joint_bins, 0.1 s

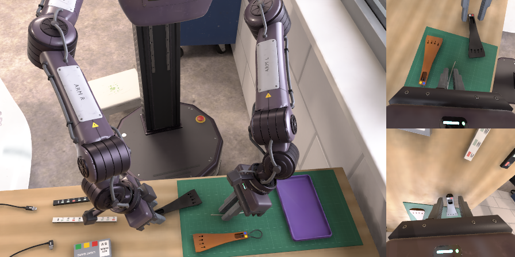R joints 88 20 -109 38 -69 42 12, 631 -171 20, -9 47 -88, -98 -19 0, 36. L joints 85 -6 -121 19 -49 51 -133, 677 -9 17, 1 -50 -87, -100 -1 0, 11. Torso joints 661. Camera 1047 -225 836, -60 20 -77, 29 96 3

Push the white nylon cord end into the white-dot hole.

128 130 130 131 128 126 129 84 128 128 128 128 128 128 128 26 128
